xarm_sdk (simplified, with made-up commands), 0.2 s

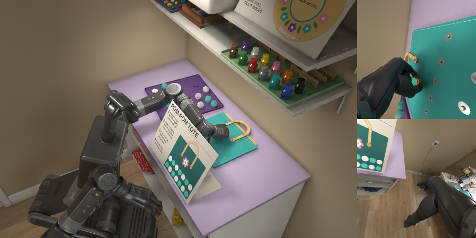R 320 -347 1043, 0 0 -100, 100 0 0, 96, tips 15 -12 123, 21 106 124, 4 106 125, -13 107 122, -28 104 102. L 638 228 827, -7 57 -82, -99 -12 0, 4, tips 15 -32 124, 16 -60 125, 6 -44 72, -10 -40 64, -21 -39 57. Base. Camera 514 -955 2060, -6 73 -68, 100 6 -3
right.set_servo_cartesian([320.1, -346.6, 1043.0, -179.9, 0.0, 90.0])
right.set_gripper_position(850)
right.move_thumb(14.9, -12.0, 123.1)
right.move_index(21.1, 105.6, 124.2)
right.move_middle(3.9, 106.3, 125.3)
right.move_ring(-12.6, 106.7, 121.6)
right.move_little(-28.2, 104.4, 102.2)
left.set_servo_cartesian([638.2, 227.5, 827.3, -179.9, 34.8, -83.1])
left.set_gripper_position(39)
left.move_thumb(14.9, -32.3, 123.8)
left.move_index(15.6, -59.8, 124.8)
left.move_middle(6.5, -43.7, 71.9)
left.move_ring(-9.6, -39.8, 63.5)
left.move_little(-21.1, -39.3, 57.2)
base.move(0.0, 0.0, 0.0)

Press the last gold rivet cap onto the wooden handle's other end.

right.set_servo_cartesian([320.3, -346.4, 1043.1, -179.9, 0.1, 90.0])
left.set_servo_cartesian([638.3, 227.7, 827.0, -179.9, 34.8, -83.1])
left.set_gripper_position(0)
left.move_thumb(15.9, -36.3, 122.8)
left.move_index(15.6, -57.1, 123.6)
left.move_middle(6.5, -43.7, 68.9)
left.move_ring(-9.6, -39.8, 60.6)
left.move_little(-21.0, -39.3, 55.5)
base.move(0.1, -0.1, 0.0)
